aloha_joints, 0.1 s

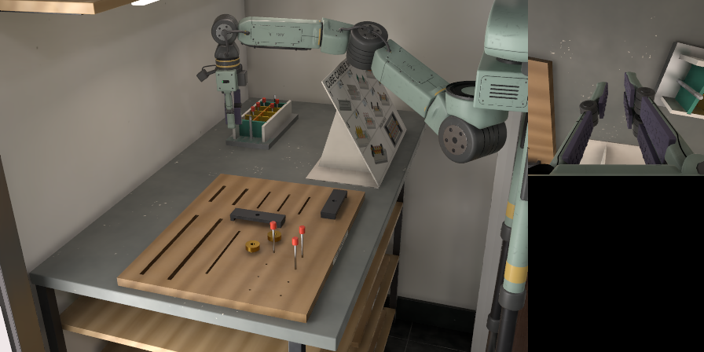R joints 37 115 -100 59 -64 96 9, 851 -69 120, -2 -2 -100, 23 -97 1, 20. Torso joints 616. Base. Camera 158 1377 690, 35 -84 -42, -93 -37 -3
[0.637, 2.008, -1.741, 1.034, -1.120, 1.675, 0.149, 0.17, 0.616, 0.000, 0.000, 0.000]

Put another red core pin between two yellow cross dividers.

[0.639, 2.009, -1.741, 1.037, -1.121, 1.674, 0.150, 0.17, 0.616, -0.037, 0.020, 0.112]
